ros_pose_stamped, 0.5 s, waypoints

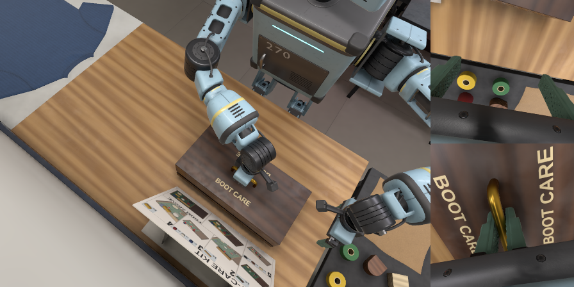R 499 87 122, -1 -2 -100, 100 -5 -1, 11. L 497 375 172, -1 0 -100, -100 3 1, 108. Base. Camera 805 120 969, -37 -19 -91, -57 82 6
right_pose: {position: {x: 0.4991, y: 0.0865, z: 0.1215}, orientation: {x: 0.724, y: 0.690, z: -0.010, w: 0.004}}
right_gripper: {position: 0.0113}
left_pose: {position: {x: 0.4971, y: 0.3754, z: 0.1721}, orientation: {x: 0.698, y: -0.717, z: -0.005, w: 0.002}}
left_gripper: {position: 0.1078}
base: {forward: 0.0000, left: 0.0000, turn_left: 0.000}

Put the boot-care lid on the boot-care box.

right_pose: {position: {x: 0.4996, y: 0.0856, z: 0.1178}, orientation: {x: 0.724, y: 0.690, z: -0.010, w: 0.004}}
right_gripper: {position: 0.0000}
left_pose: {position: {x: 0.4968, y: 0.3749, z: 0.1725}, orientation: {x: 0.697, y: -0.717, z: -0.005, w: 0.002}}
base: {forward: 0.0002, left: -0.0001, turn_left: 0.000}
